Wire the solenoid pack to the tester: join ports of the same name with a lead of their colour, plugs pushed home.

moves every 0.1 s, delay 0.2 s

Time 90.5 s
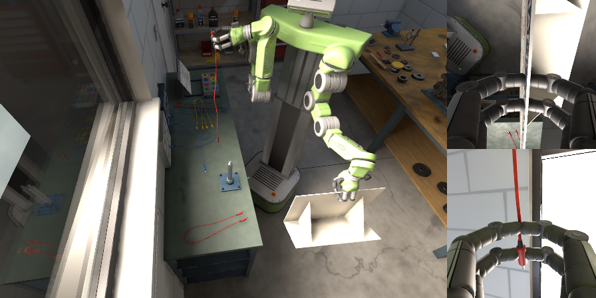C551 R486636518404525512488500401000t519494630i518505630m482510628r482489628e547696500 L634752386500600499510499401000t518513629i518498628m482498629r482513629e626715459

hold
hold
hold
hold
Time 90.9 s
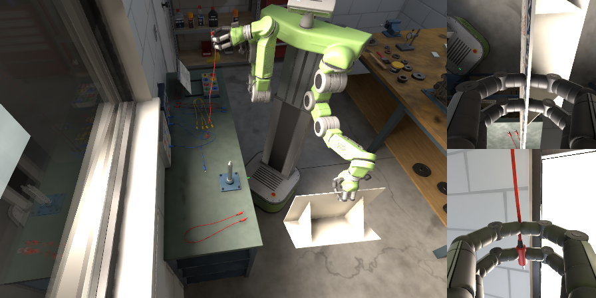C551 R486636518404525512488500401000t519494630i518505630m482510628r482489628e547696500 L634752386500600499510499401000t518513629i518498628m482498629r482513629e626715459

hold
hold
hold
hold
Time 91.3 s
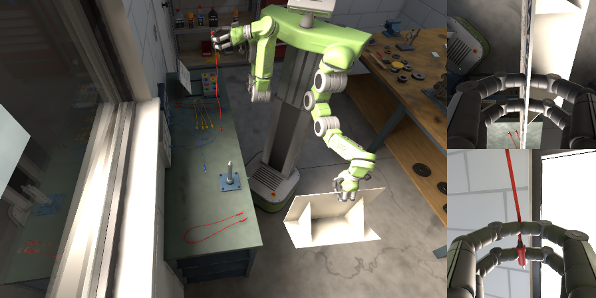C551 R486636518404525512488500401000t519494630i518505630m482510629r482489628e547696500 L634752386500600499510499401000t518513629i518498628m482498629r482513629e626715459

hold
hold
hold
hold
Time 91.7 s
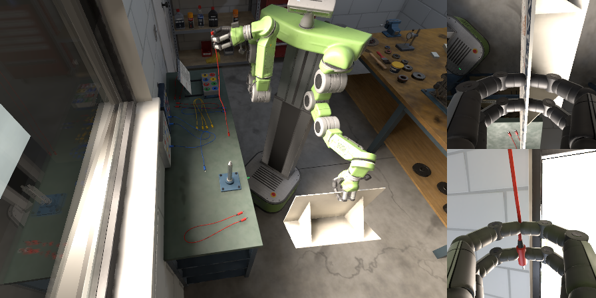C551 R486636518404525512488500401000t519494630i518505630m482510629r482489628e547696500 L634752386500600499510499401000t518513629i518498628m482498629r482513629e626715459

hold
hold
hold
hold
